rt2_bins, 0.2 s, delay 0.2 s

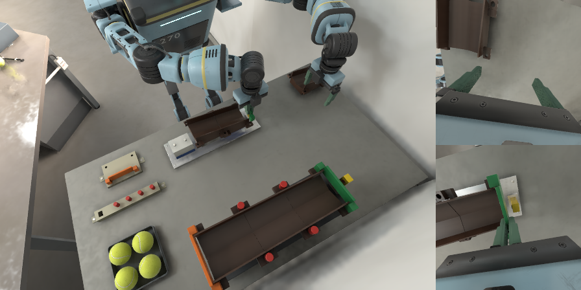R 575 76 111, 0 1 -100, -1 100 1, 5. L 631 341 115, -1 0 -100, 100 0 -1, 110. Base. Camera 988 -212 794, -44 15 -89, 45 89 -7

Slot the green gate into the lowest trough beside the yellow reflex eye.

0 128 127 125 128 128 128 254 128 128 128 128 128 128 1 128 128 128
